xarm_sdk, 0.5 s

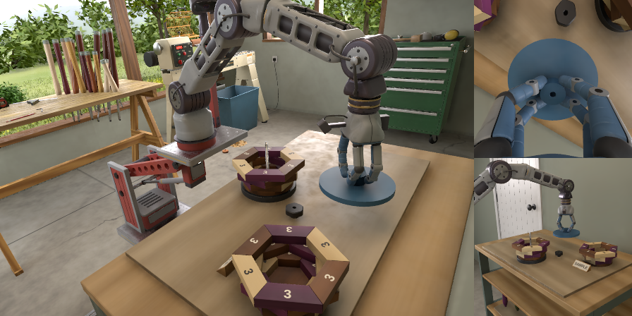R 986 -138 130, 0 0 -100, -68 74 0, 17, tips 19 -16 145, 18 17 145, -18 16 145, -18 -17 145. Base. Camera 1175 -736 472, -61 67 -43, 76 64 -8
arm.set_servo_cartesian([986.4, -138.0, 130.1, 180.0, 0.0, -137.4])
arm.set_gripper_position(115)
arm.move_thumb(19.0, -16.4, 145.3)
arm.move_index(18.4, 16.6, 145.3)
arm.move_middle(-18.4, 16.4, 145.3)
arm.move_ring(-18.4, -17.1, 145.4)
base.move(0.0, 0.0, 0.0)

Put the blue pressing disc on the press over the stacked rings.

arm.set_servo_cartesian([845.5, -135.4, 197.5, 179.4, 0.1, -133.0])
arm.set_gripper_position(14)
arm.move_thumb(18.0, -1.1, 139.3)
arm.move_index(18.4, -6.3, 135.4)
arm.move_middle(-18.4, -5.7, 135.4)
arm.move_ring(-18.4, 6.1, 135.4)
base.move(0.0, 0.2, 0.0)
